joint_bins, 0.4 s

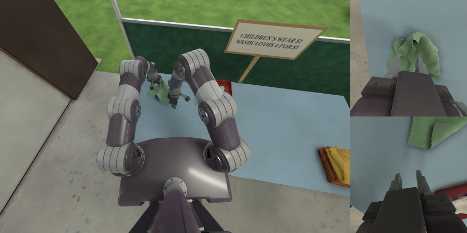R joints -24 53 10 94 -1 23 -47, 450 -16 86, 1 0 -100, 95 -32 1, 41. L joints -6 74 -4 67 1 27 -12, 640 122 81, 26 -4 -96, -30 -95 -5, 42. Torso joints 744. Base. Camera 3 -2 838, 42 -1 -91, -3 -100 0

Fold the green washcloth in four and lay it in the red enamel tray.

126 140 123 111 128 140 145 111 132 122 129 133 130 134 81 115 128 128 128 128
